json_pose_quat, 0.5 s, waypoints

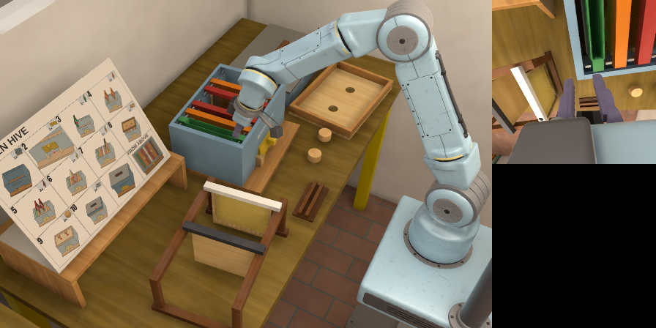R 595 67 223, 30 4 -95, 12 -99 0, 25. Camera 94 917 1125, 34 -61 -72, -87 -49 0
{"arm": {"position": [0.595, 0.067, 0.223], "rotation": [0.009, -0.987, -0.060, -0.152], "gripper": 0.025}}

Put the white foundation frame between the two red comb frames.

{"arm": {"position": [0.507, 0.199, 0.230], "rotation": [0.012, -0.986, -0.072, -0.147], "gripper": 0.028}}
